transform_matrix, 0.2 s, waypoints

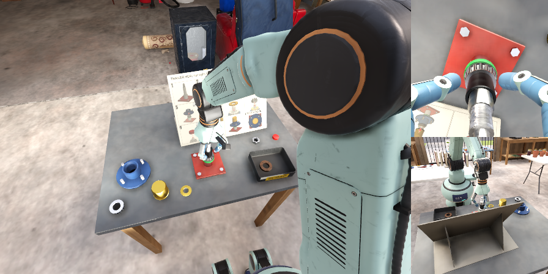R 434 92 102, 1 0 -100, 15 99 0, 48, tips 0 -32 146, 28 16 146, -28 16 146. Base. Camera 50 193 650, 62 -15 -77, -23 -97 0
matrix: -0.989 0.145 0.009 0.434 0.145 0.989 -0.001 0.092 -0.009 0.000 -1.000 0.102; gripper: 0.048; thumb: 0.000 -0.032 0.146; index: 0.028 0.016 0.146; middle: -0.028 0.016 0.146
base: 0.000 0.000 0.000

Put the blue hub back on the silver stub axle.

matrix: -0.989 0.145 0.009 0.434 0.145 0.989 -0.001 0.092 -0.009 0.000 -1.000 0.124; gripper: 0.049; index: 0.028 0.017 0.146
